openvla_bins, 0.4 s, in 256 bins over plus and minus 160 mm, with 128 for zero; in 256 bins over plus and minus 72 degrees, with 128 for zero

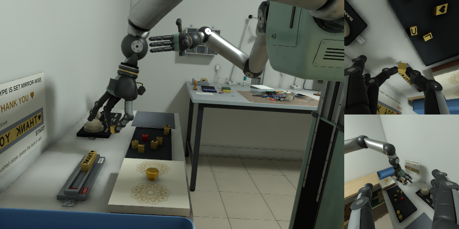R -13 -277 1076, -45 28 -85, -89 -7 45, 126, tips 0 -75 145, 23 74 147, 0 74 147, -23 74 147. L -169 31 805, -27 96 10, 79 28 -55, 13, tips 0 17 144, 23 -82 143, 0 -14 146, -23 -79 145. Base. Camera 1152, 7 -96 -27

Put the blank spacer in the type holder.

128 128 128 128 128 128 255 128 128 128 128 128 128 128 128 128 128 128 128 108 150 58 127 86 119 0 128 128 128 128 129 128 128 128 128 128 130 128 128 128 128
